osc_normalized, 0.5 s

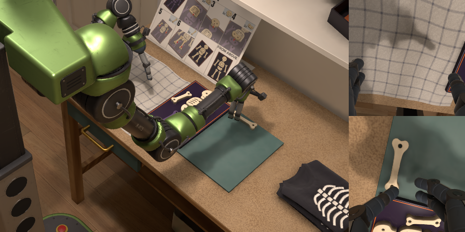R 684 -231 863, -1 0 -100, -92 -39 1, 25, tips 0 -21 145, 12 20 147, -12 20 147. L 540 139 913, -1 0 -100, 9 -100 0, 126, tips 0 75 145, 12 -74 147, -12 -74 147. Base. Camera -484 -903 2248, 53 43 -73, 69 -72 7

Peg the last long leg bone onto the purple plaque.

[0.099, -0.064, -0.004, -0.002, 0.005, -0.188, 0.62, 0.000, 0.000, 0.000, 0.000, 0.000, 0.000, 0.000, 0.000, 0.000, 0.000, 0.000, 0.000, 0.000, 0.000, 0.000, -1.00, 0.000, 0.000, 0.000, 0.000, 0.000, 0.000, 0.000, 0.000, 0.000, 0.000, 0.000, 0.000]
